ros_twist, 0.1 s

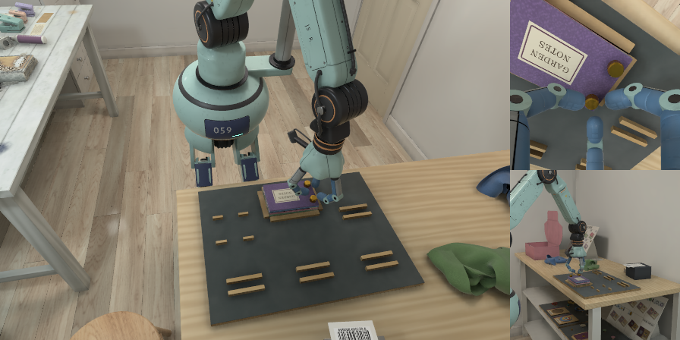R 420 156 58, 0 -1 -100, 0 100 -1, 24, tips 0 -20 132, 18 10 132, -17 10 132. Base. Camera 848 -93 615, -68 16 -72, 19 98 4

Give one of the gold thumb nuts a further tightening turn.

twist: {linear: {x: 0.016, y: -0.001, z: -0.068}, angular: {x: 0.00, y: 0.00, z: 0.20}}
gripper: {position: 0.024}
thumb: {thumb_x: 0.000, thumb_y: 0.000, thumb_z: 0.000}
index: {index_x: 0.000, index_y: 0.000, index_z: 0.000}
middle: {middle_x: 0.000, middle_y: 0.000, middle_z: 0.000}
cmd_vel: {linear: {x: 0.000, y: 0.000}, angular: {z: 0.00}}
